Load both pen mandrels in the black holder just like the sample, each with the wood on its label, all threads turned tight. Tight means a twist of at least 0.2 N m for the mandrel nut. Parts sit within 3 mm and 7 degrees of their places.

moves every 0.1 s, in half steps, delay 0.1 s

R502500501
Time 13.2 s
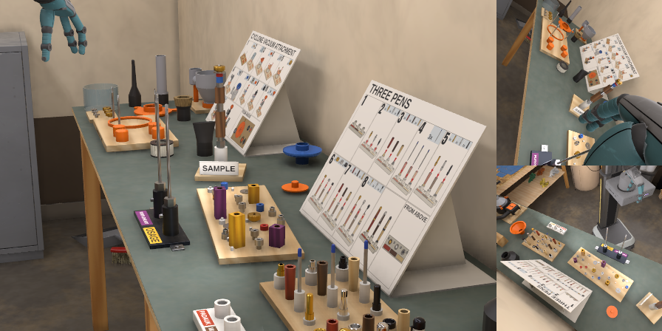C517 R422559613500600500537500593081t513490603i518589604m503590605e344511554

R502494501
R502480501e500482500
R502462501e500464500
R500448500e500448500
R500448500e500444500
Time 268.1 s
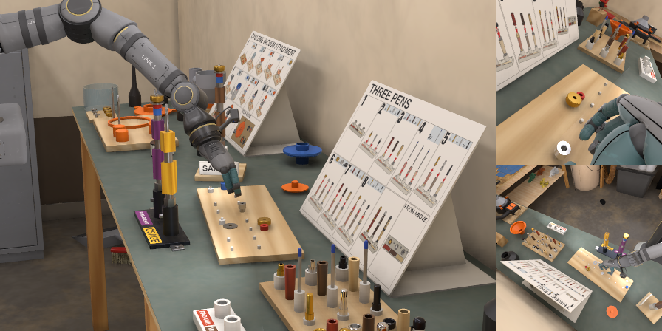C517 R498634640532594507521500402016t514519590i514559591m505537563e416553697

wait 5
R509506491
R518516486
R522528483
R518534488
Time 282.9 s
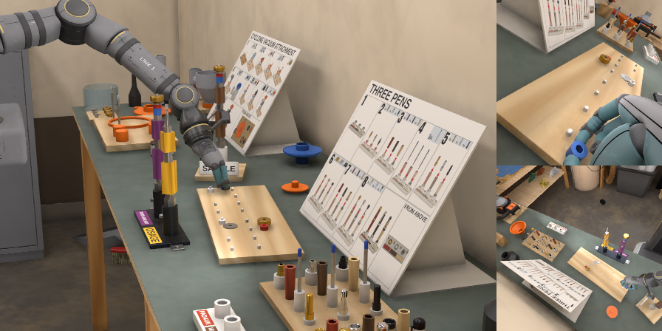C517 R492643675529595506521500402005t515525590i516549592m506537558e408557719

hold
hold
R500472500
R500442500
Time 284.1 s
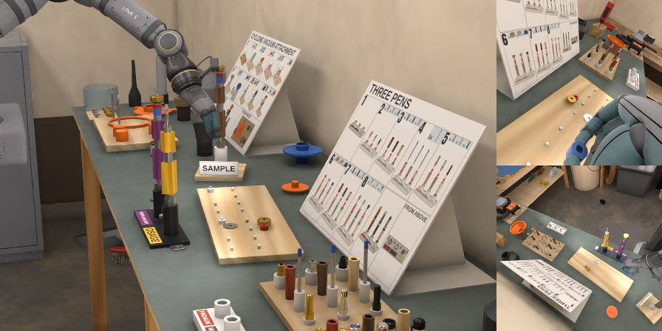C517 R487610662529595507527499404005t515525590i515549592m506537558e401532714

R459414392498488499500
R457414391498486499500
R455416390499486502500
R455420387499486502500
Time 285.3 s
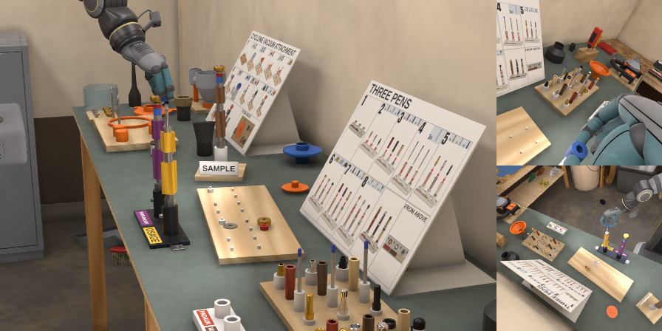C517 R466581610528595511545497411005t515525590i515549592m506537558e384509675

hold
hold
hold
R506500512
R509502521
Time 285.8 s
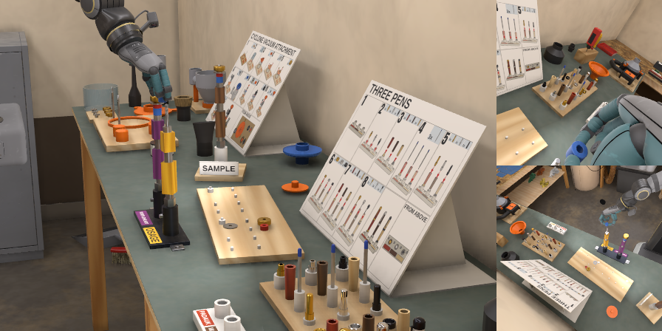C517 R466581610528595511545497411005t515525590i515549592m506537558e384509675

R509504521
R506508512
R502512504
R502514501
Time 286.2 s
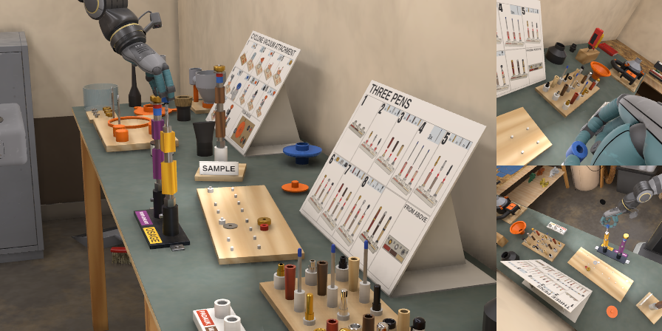C517 R468582612528595511545497411005t515525590i515549592m506537558e385509676

hold
hold
hold
hold
R500514500
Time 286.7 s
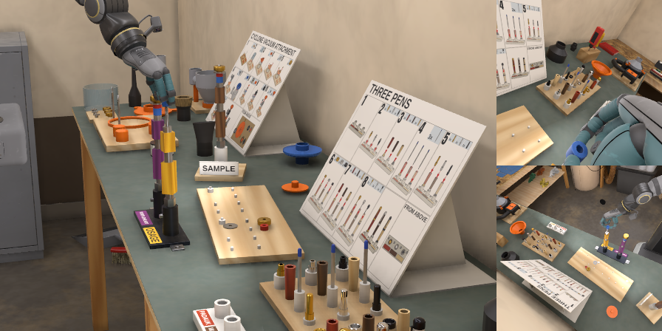C517 R468583612528595511545497411005t515525590i515549592m506537558e385510676

R500528500
R500540500
R500544500
R502538501
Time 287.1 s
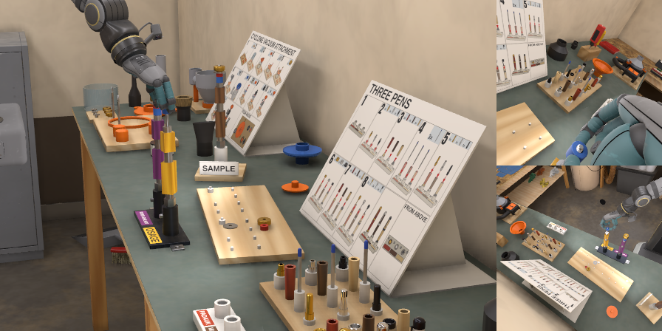C517 R468588612528595511545497411005t515525590i515549592m506537558e386510675

R500530500
hold
R500508500
hold
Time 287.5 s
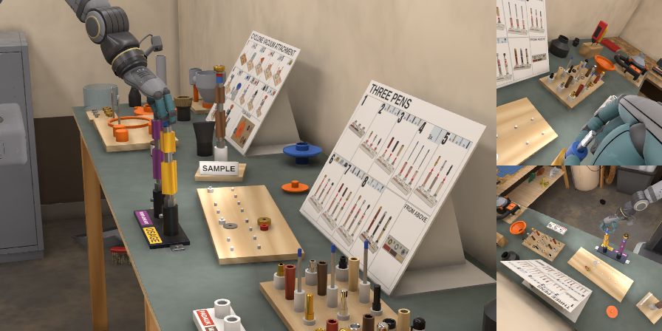C517 R468593612528595511545497411005t515525590i515549592m506537558e388512674

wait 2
Rt500502499
Rt500501500i500499500
Rt500499500i500501500
R502500501t500498500
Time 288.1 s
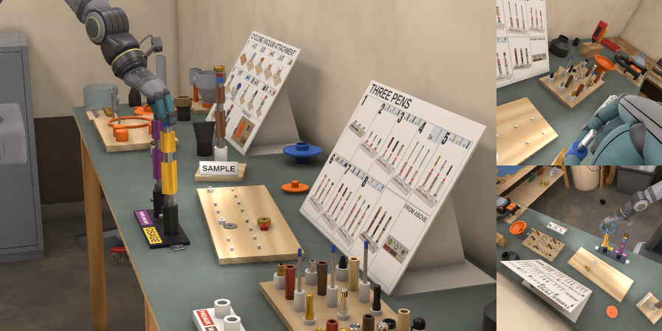C517 R468593612528595511545497411005t515525590i515549592m506537558e388512674

Rt500498500i500502500
Rt500497500i500503500
Rt499495500i499507500m500500501
Ri499508499m500500503
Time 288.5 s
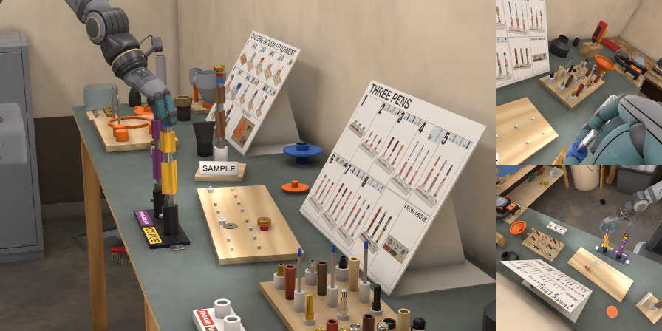C517 R468593612528595511545497411009t515523590i515552592m506537558e388512674

Rm500500504
hold
hold
Rt500501500m500500501
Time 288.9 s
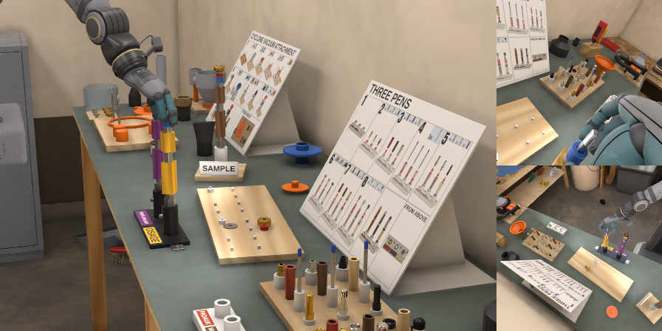C517 R468593612528595511545497411017t514519590i514560591m506537561e388512674

R500494500t500498500i500502500
R500480500
R500460500
R500442500
R500434500
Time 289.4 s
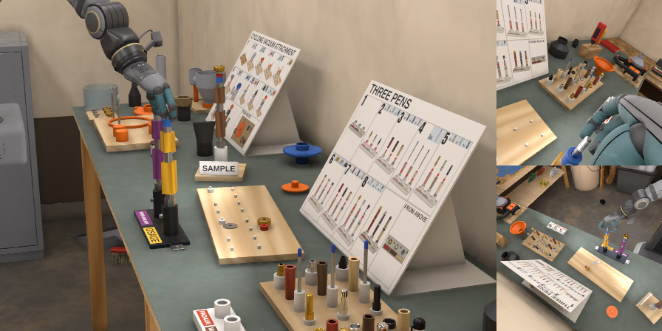C517 R468589612528595511545497411019t514517590i514561591m506537562e388511675

R501436498
R500446500
R500464500
R502482501
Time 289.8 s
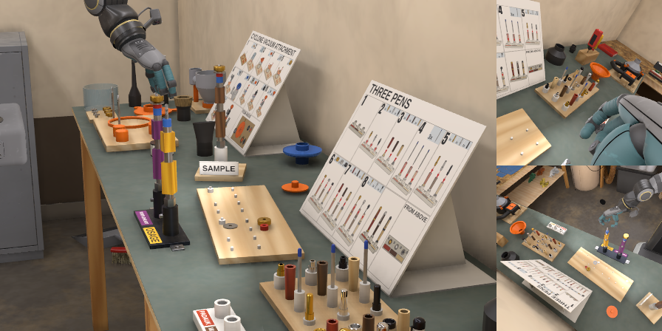C517 R467579612528595511545497411019t514517590i514562591m506537562e384509677

hold
hold
hold
hold
B500496500
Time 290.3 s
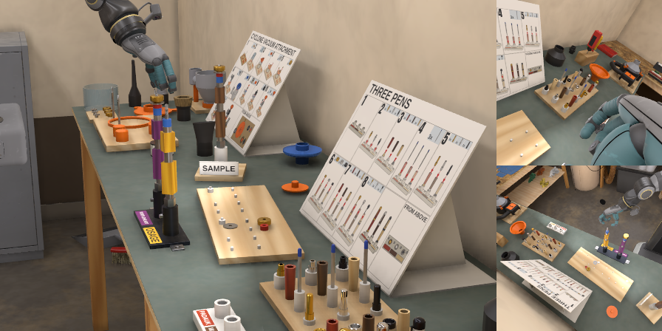C517 R468578612528595511545497411019t514517590i514562591m506537562e384508677

B499490500
B498481500
B498473500
B498466500
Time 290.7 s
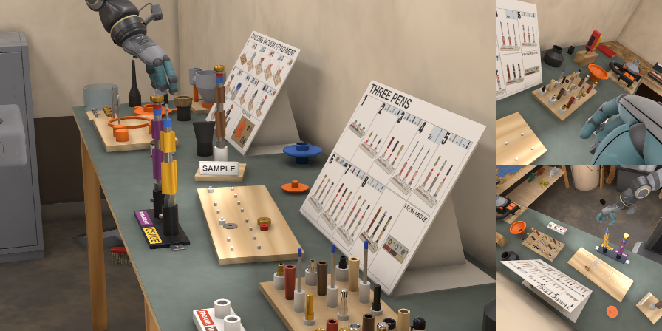C517 R468578608528595510545497411019t514517590i514562591m506537562e384509673

B497459501
B496452501
B496445500
B496440500
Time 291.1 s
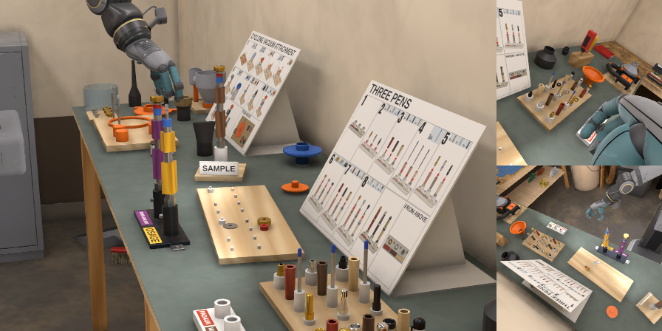C517 R473578588528595511545497411019t514517590i514562591m506537562e389508652

B495436501
B495432501
B495428501
B495425500
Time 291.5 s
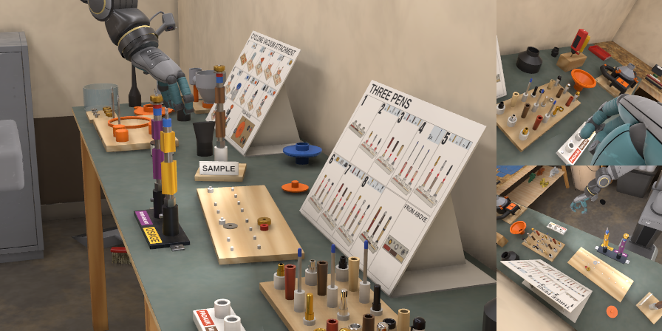C517 R479578561528595511546497411019t514517590i514562591m506537562e395508625

B494424500
B494423501
B494423501
B494424501
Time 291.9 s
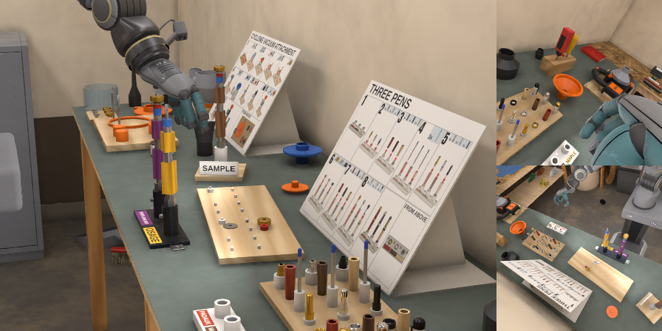C517 R486578531528595511546497411019t514517590i514562591m506537562e401508595

B494426501
B495429501
B495432500
B496436500
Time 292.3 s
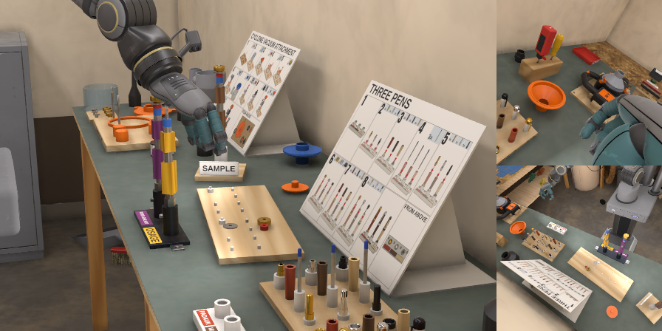C517 R492578502528595511546497411019t514517590i514562591m506537562e408508566

B496441500
B496447501
B496454501
B497460500
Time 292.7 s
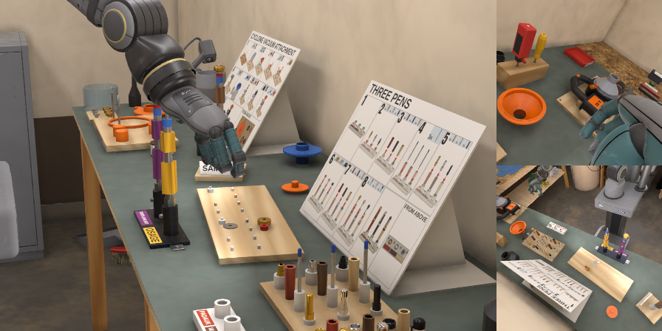C517 R496578483528595511546497411019t514517590i514562591m506537562e411509549

B498467500
B498475500
B499483500
B499491500
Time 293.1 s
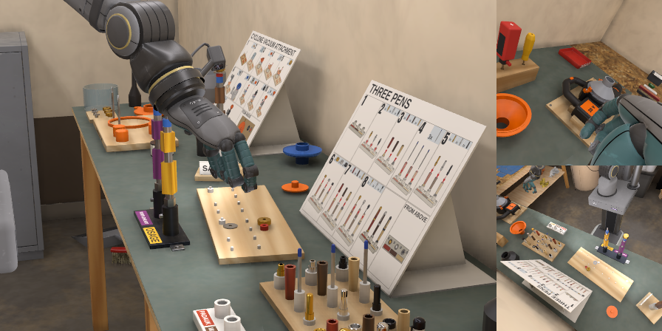C517 R499578470528595511546497411019t514517590i514562591m506537562e414508535

hold
hold
hold
hold
